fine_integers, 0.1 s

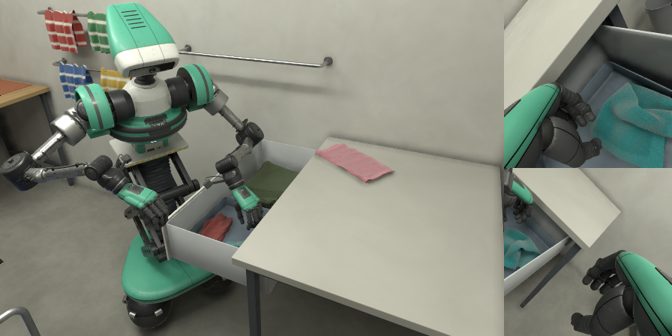R 525 -195 281, 13 11 -99, 75 64 17, 43, tips 15 18 125, 21 76 126, 4 75 125, -13 76 122, -27 78 109. L 539 117 126, 0 1 -100, -99 -12 0, 25, tips 15 -27 124, 21 -67 125, 4 -67 125, -13 -68 122, -27 -70 110. Base. Camera 1454 -457 976, -72 48 -50, 57 82 -4
52547,-19471,28147,12851,27787,2425,4262,1518,1787,12452,2085,7551,12563,382,7546,12536,-1279,7591,12182,-2747,7792,10931,53885,11687,12572,-23520,20790,124,2465,1462,-2740,12398,2102,-6691,12548,404,-6719,12481,-1276,-6812,12156,-2696,-7019,10958,0,0,0

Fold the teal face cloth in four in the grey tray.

52557,-19474,28139,12852,27789,2427,4275,1491,1767,12435,2086,7539,12571,385,7551,12533,-1274,7565,12179,-2795,7740,10926,54101,12082,10733,-24918,19103,130,2522,1467,-2660,12414,2098,-6692,12553,404,-6712,12486,-1278,-6803,12159,-2701,-6998,10957,4,-16,-3
